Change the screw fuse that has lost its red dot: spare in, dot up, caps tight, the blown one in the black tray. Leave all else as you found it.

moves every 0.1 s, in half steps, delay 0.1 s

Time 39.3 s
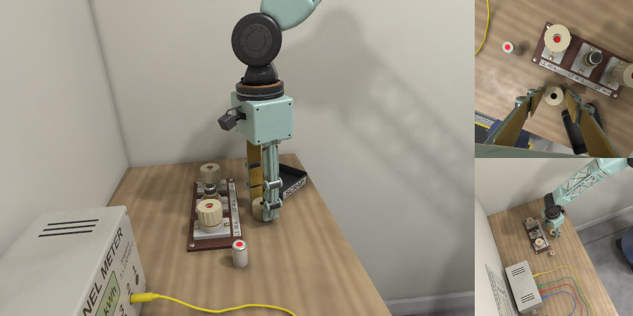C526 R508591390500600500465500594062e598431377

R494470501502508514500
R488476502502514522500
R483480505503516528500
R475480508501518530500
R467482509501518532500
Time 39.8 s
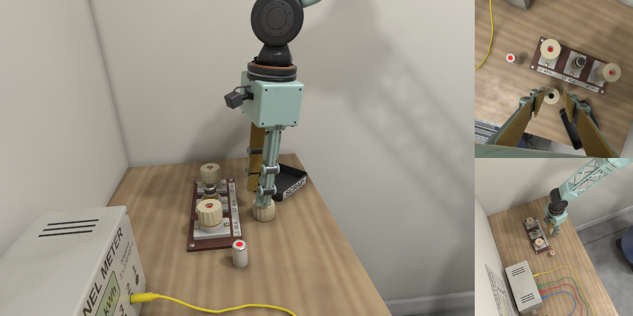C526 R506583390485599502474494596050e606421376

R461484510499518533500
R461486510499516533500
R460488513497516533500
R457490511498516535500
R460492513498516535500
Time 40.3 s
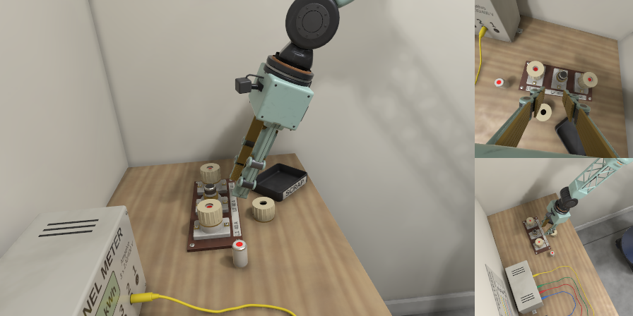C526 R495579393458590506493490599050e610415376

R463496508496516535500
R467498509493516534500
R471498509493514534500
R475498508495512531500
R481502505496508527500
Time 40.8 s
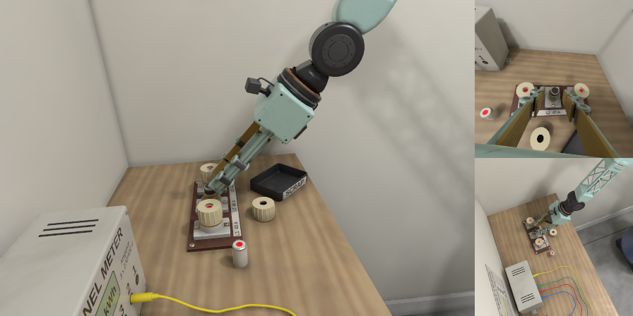C526 R486577396433574510510496599050e609418377

R482512503497506519500
R485522505
R486526502
R490520502
R494512501
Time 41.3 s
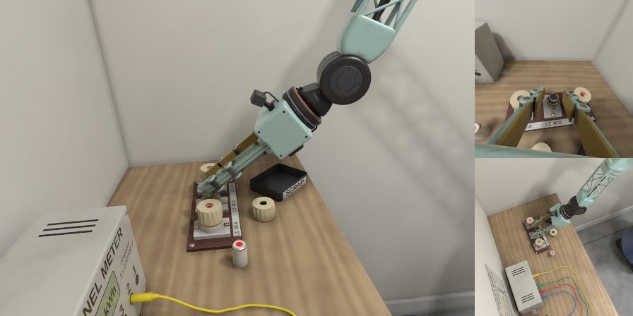C526 R481581397425565512515500599050e603424378

hold
R500502500
R500502500500500500465
hold
hold
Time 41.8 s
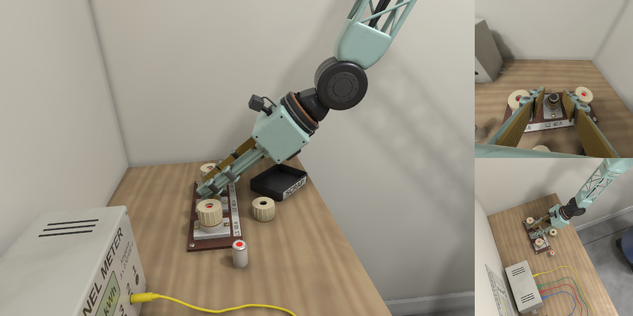C526 R480582397424564512515500599043e602426378

hold
hold
hold
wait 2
R500490500
R502478500
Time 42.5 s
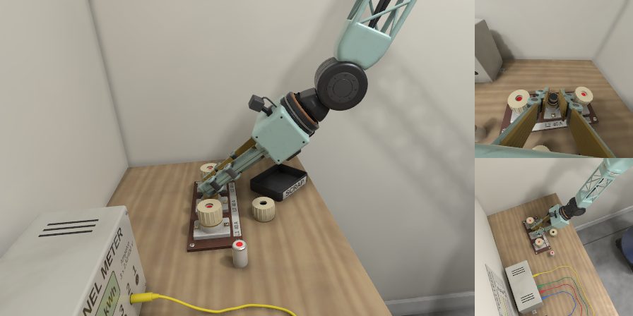C526 R480582397424564512515500599026e602426378

R502462500
R504454501
R527464518500502500500
R556478535500506500500
R577490548498506502500
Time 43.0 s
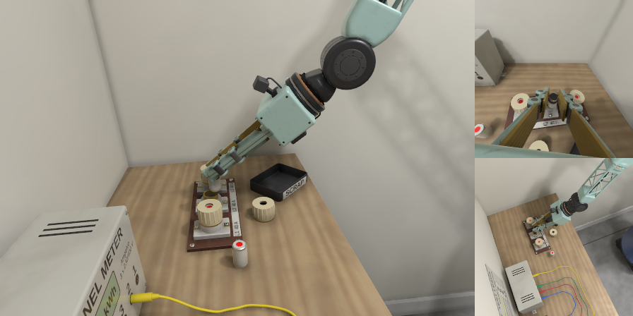C526 R484573399425564513517500599026e608419378

R590496554500508500500
R593502558500510498500
R593506558500510498500
R589508558502510498500
R584510553502510498500
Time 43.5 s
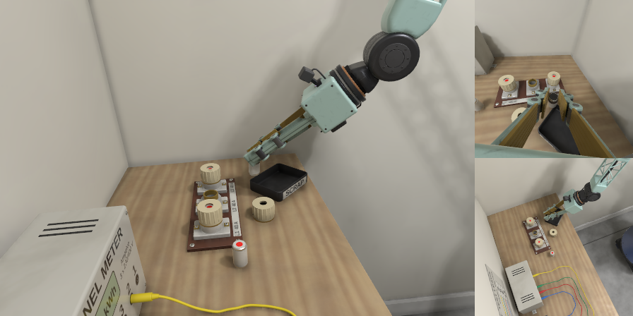C526 R511573416425564519525501597026e618410388

R563516540500510498500
R541520526
R518520513502504498500
R505514503
R500510498
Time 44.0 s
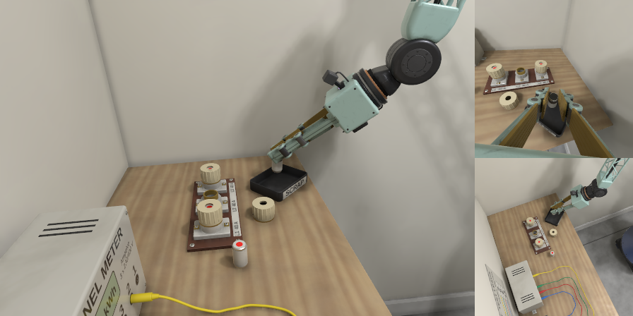C526 R521577422426564522529500596026e618411393

R500506500
hold
hold
hold
R500514500
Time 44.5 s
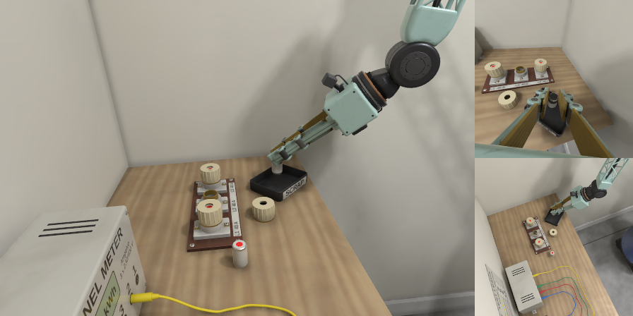C526 R521578422427564522529500596026e618411393

R500528500
R500534500
R500532500
R500524500
R500514500
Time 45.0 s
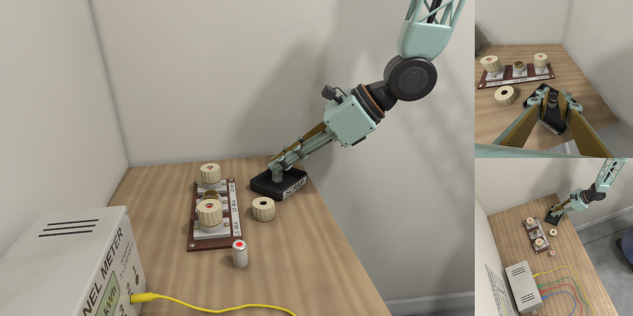C526 R521585422427564522529500596026e613417394

hold
hold
hold
R500502500500500500524
hold
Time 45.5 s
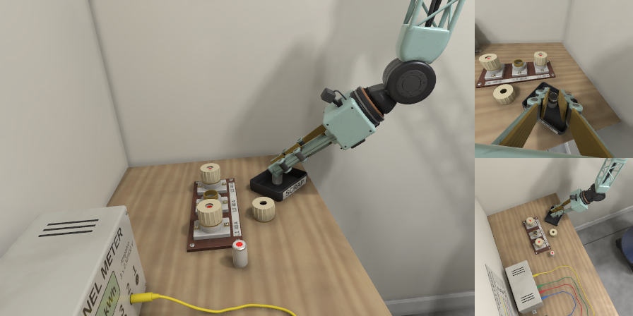C526 R521586422427564522529500596026e612418394

hold
hold
hold
hold
R500490500
R500476500
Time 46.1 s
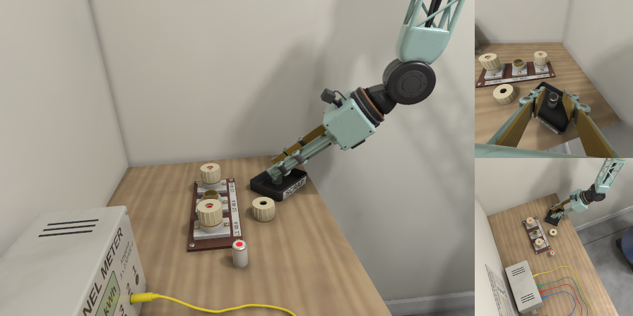C526 R522587422427564522529500596050e612418394

R499460494500500500506
R497450484500498500500
R496446462500496500500
R494446436500492500500
R490456414500488500500
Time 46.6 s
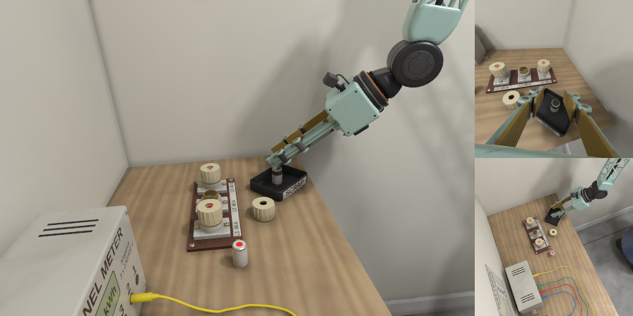C526 R521576418426564521528500596056e619409390

R488468403500486500500
R485480397500486500500
R485486397498486500500
R483494397498484500500
R481500398498484500500
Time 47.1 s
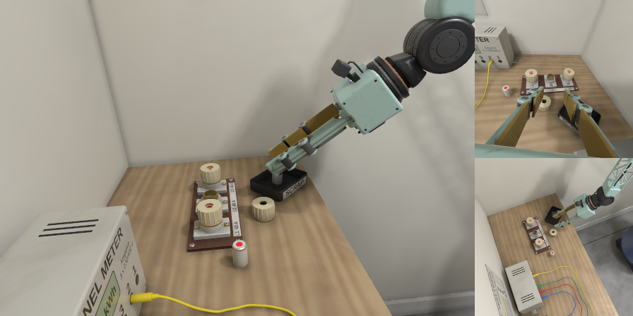C526 R518567392425564513517499599056e623403374

R479506398498484500500
R477512398498484500500
R474520403498484500500
R467530412498486500500
R467534433498490500500
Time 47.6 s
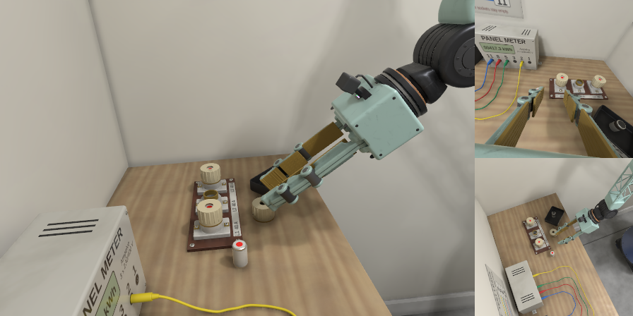C526 R512570364424564503504499600056e619405360

R471534460498492500500
R477526484
R484520499
R488514502
R494506501
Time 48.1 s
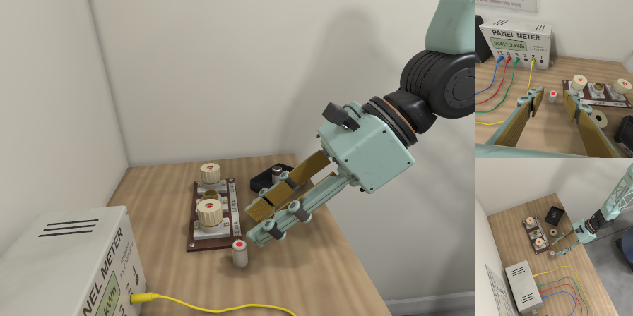C526 R505578354424565499498500600056e611413356

R498502500
hold
hold
R494510499500500500494
R486520498
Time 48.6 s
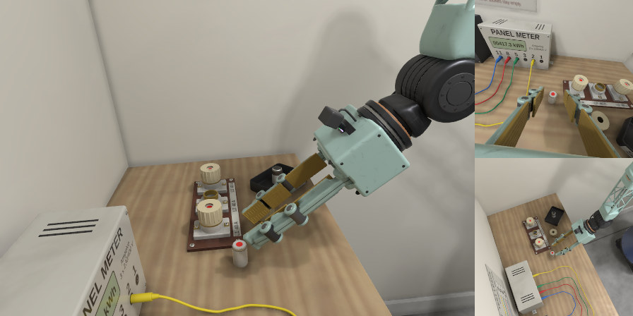C526 R504578354424564498498500600056e611414356

R477530498
R475530498
R477526498
R484522499
R490512500
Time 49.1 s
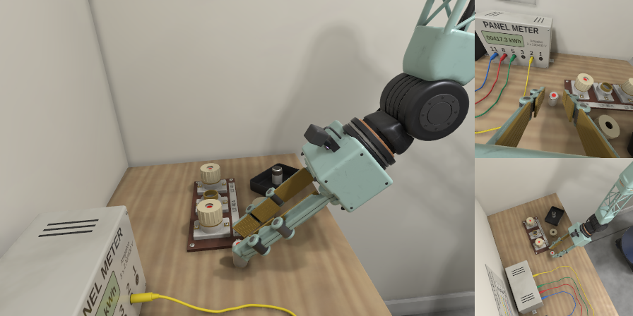C526 R499586353424565498498500600050e605420355

hold
R500502500
R500500500500500500465
R500502500
hold
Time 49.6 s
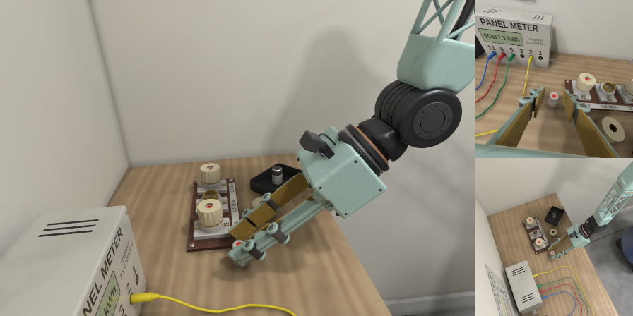C526 R497587353424564498498500600050e603422355

hold
hold
hold
hold
hold
R500486500
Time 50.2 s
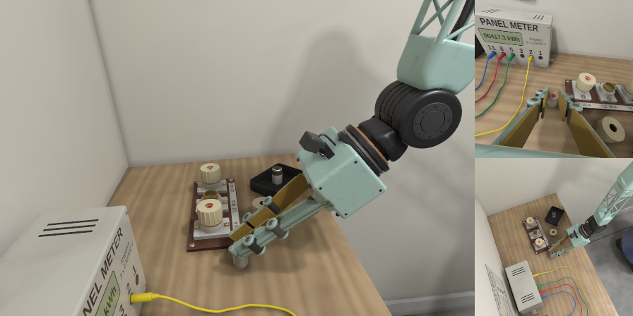C526 R497587353424564498498500600026e603422355

R500470500
R499454506
R494444515500502500500
R484434539500504500500
R476430561500508500500
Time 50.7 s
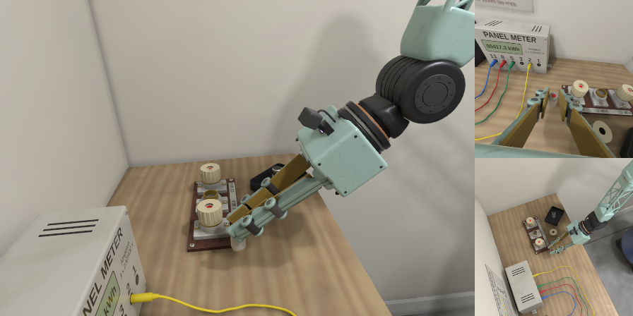C526 R496577356423564499499500600026e609416356

R469442582500510500500
R463454593500510502500
R460474600500512502500
R462488600500512502500
R463504597502512502500
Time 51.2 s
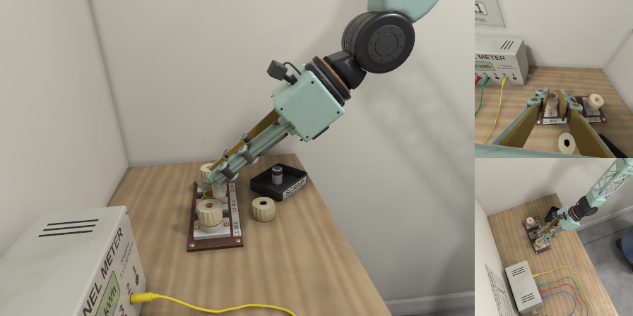C526 R487564380424565505508501600026e615410368

R466520589502512502500
R476534561503510504500
R487538533
R496534511
R498526502
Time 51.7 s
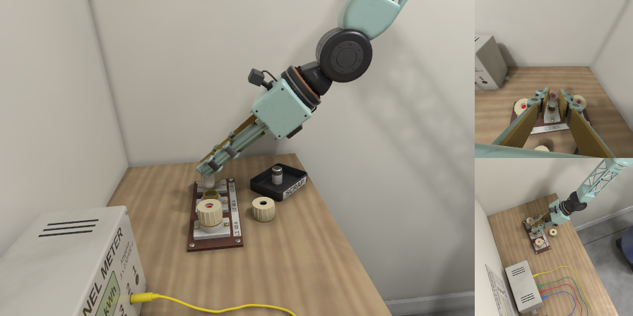C526 R480571397424564511515500599026e609417377

R502516500
R502510500
hold
R500502498
hold
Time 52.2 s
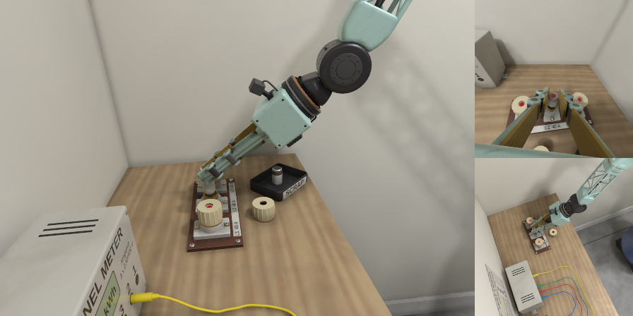C526 R480574397424564512515500599026e606420377

hold
R500500500
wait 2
R502502502
R504504501
R502508502
R500510500
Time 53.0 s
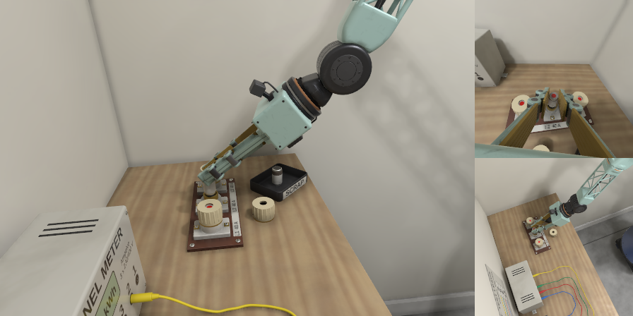C526 R481575397424564512515500599026e606420377

R500512500
R500510500
R500510500
R500512500
R500512500
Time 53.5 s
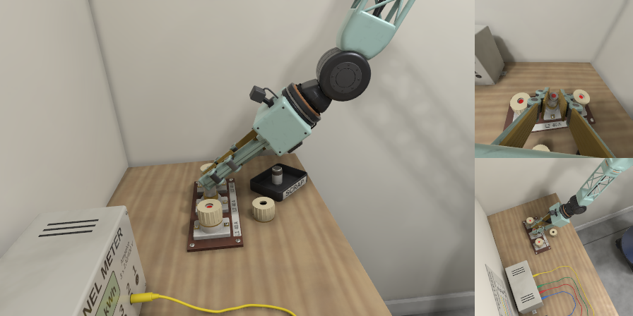C526 R481578397424564512515500599026e605422378

R500512500
R500510500
R500510500
R500512500
R500510500
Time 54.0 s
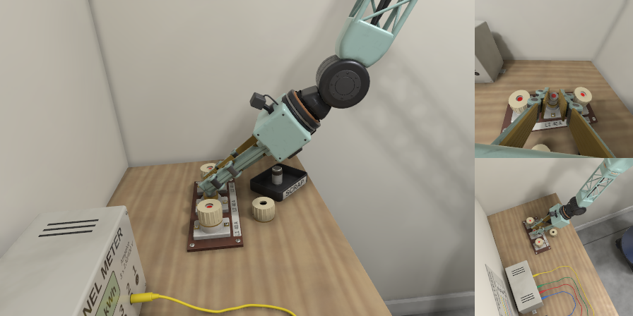C526 R481582397424564512515500599026e603425378

R500506500
hold
hold
R500502500500500498524
hold
R502502500500500500500
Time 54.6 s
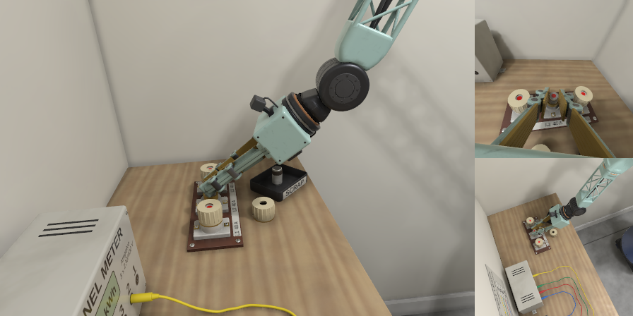C526 R480582397424564512515500599026e602426378

hold
R500500500
hold
R500492500
R500476500
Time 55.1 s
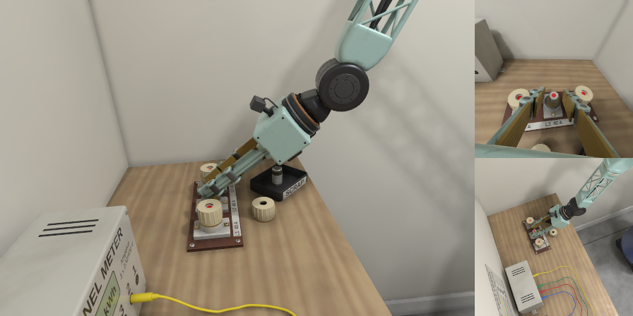C526 R481583397424564512515500599050e602426378

R504470499501498494520
R510478498502496486500
R517488495502494477500
R525492492503492471500
R533492489503490467500
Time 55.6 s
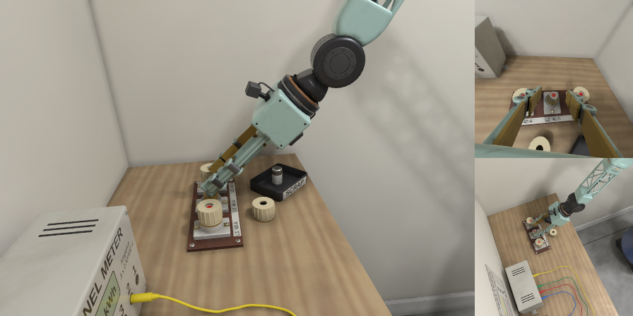C526 R483577396432573510511497599070e607420377

R541496489502490465500
R543498491502490465500
R546498486500488465500
R548502484500488465500
R544506485501488467500
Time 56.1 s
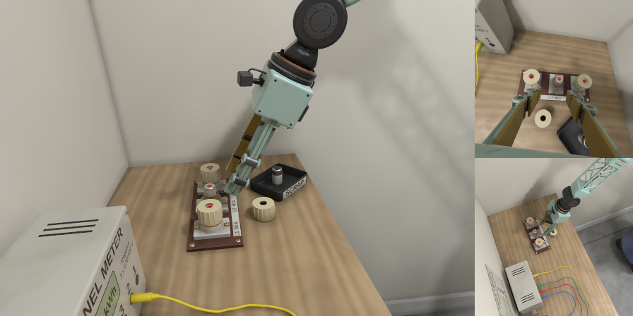C526 R495576393456590506500493600070e611414376

R542506487499488468500
R539508490498488466500
R533510491498488466500
R525512492496486466500
R519510495497488468500
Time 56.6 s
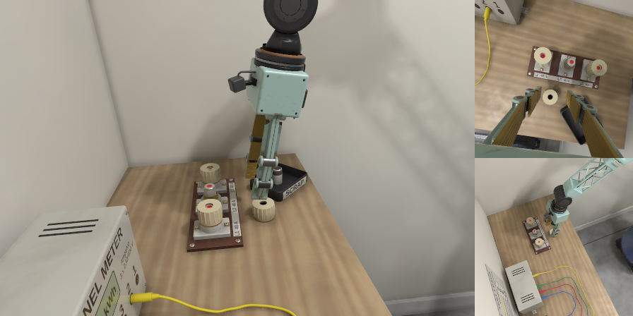C526 R506578390484599503486495599070e609417375

R512512496496492474500
R505514495497494482500
R502516500
R500514500
R500508500
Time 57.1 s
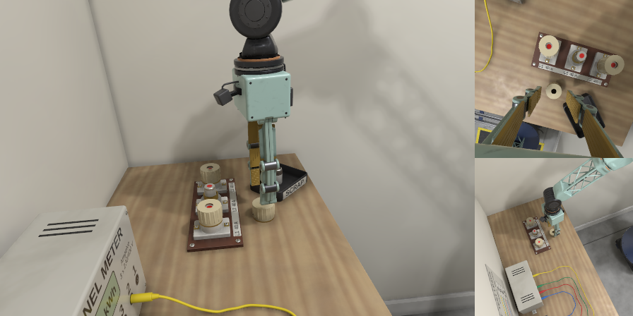C526 R508581389500600500479500598070e602426376

hold
hold
hold
R500514500500494500494
R500526500500488500500
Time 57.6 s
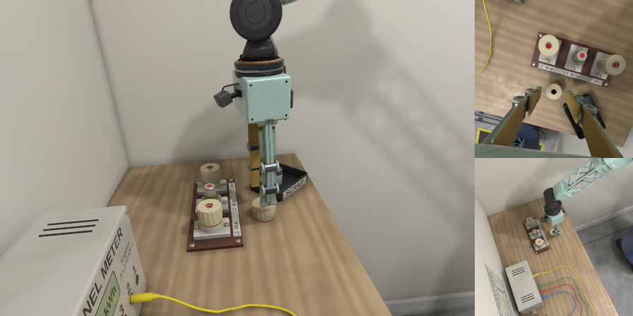C526 R508582389500600500478500597070e601427376

R500538500500482500500
R500540500500480500500
R500538500500482502500
R500532500500486502500
R500518500500492502500
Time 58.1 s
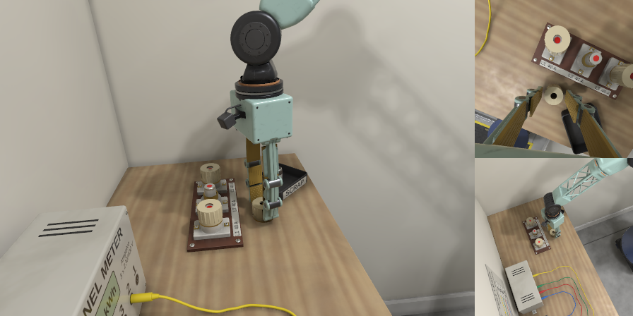C526 R508592390500600500463500593064e598431377

R500508500500496500500
hold
R500500500
R500500500500500500471
hold
hold
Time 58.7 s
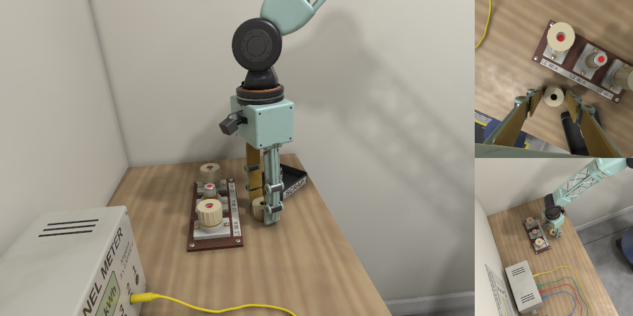C526 R508594390500600500460500592064e597433377

hold
hold
hold
hold
hold
R500486500500492500500
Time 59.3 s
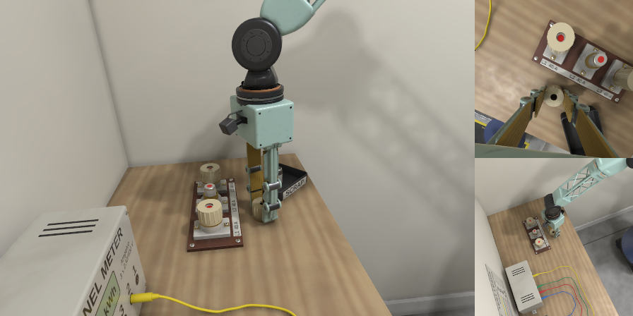C526 R508594390500600500460500592048e597433377

R500472500500482500500
R496460501500472500500
R488458502500466500500
R469452507500464500500
R450446514500462500500
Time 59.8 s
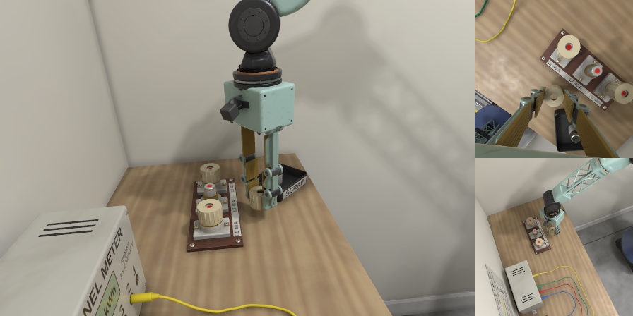C526 R506585390500600500440500580048e599429377

R432452517500462498500
R424466519500464500500
R418480522500464502500
R420486521501462504500
R434500517501462504500
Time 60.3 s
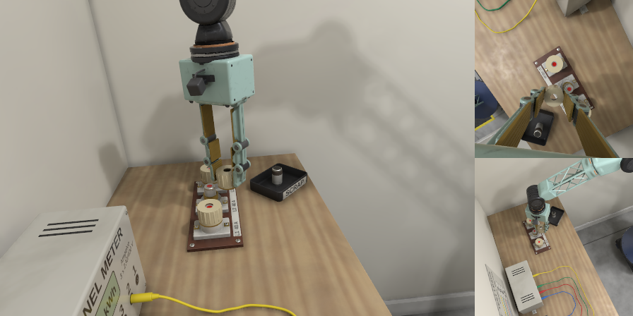C526 R487574395502600499416502554048e593439379

R451514512501462504500
R473526508501462504500
R490532504501464504500
R500526500501470504500
R502518500500476502500
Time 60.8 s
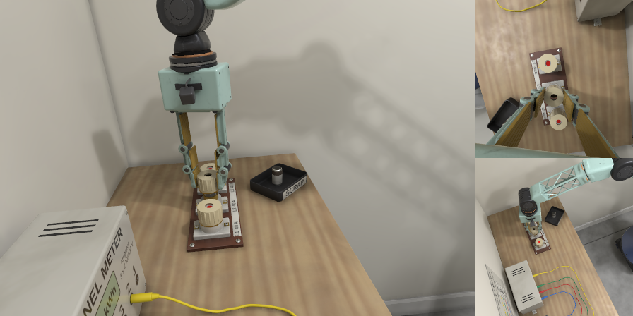C526 R478579397501600500402501521048e586452380

R500510500
hold
R500500500500500500500
R500500500
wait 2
R500502500
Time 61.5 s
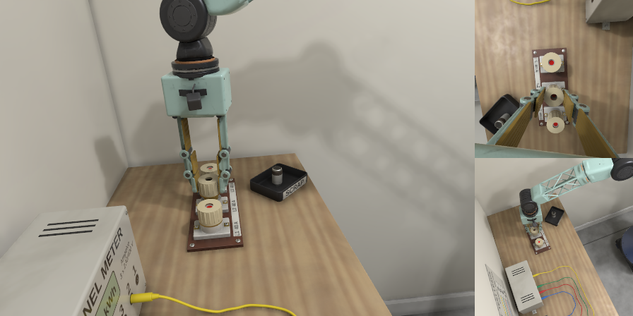C526 R478581397500600500401500513048e586452380

R500502500500502500500
R500504500500512500500
R500506500500524500500
R500506500500526500500
R500504500500526500500
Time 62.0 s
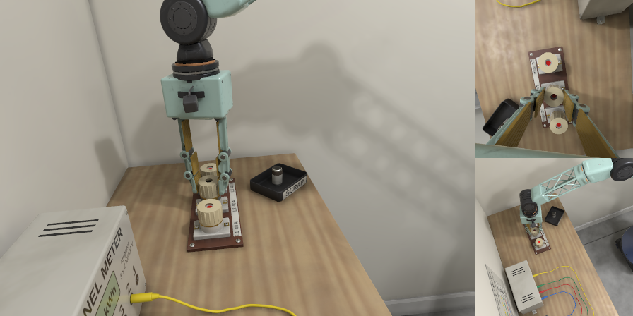C526 R478582397500600500403500525048e586452380

R500502500500546500500
R500502500500568500500
R500502500500576500500
R500502500500578500500
R500502500500580500500
